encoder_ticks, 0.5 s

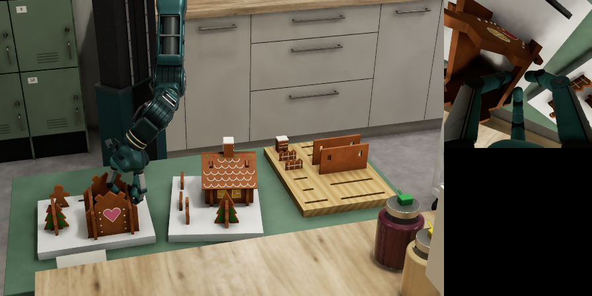R joints 60 25 76 -42 -86 -110, 240 -446 102, -4 -6 -100, 68 73 -7, 26, tips 0 -21 152, 19 11 152, -18 10 153. Torso joints 811. Base. Camera 1236 -1546 1030, -47 74 -47, 84 53 -1
2734,2331,2916,1574,1067,801,26,0,-21,152,19,11,152,-18,10,153,811,0,0,2048

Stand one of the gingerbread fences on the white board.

2715,2317,3027,1547,1004,770,26,0,-21,152,19,11,152,-18,10,153,811,0,0,2048
